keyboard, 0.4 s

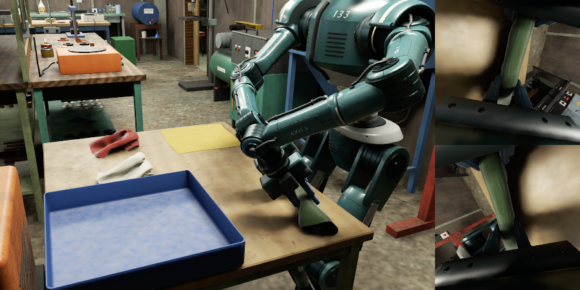R 221 477 939, 64 77 5, -76 64 -6, 28. L 225 476 825, 64 77 3, 77 -64 4, 27. Base. Camera 518, 1 37 93, 100 -2 0

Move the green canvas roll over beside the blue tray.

R> a9 f1 s3 x5 L> a9 f1 s3 x5
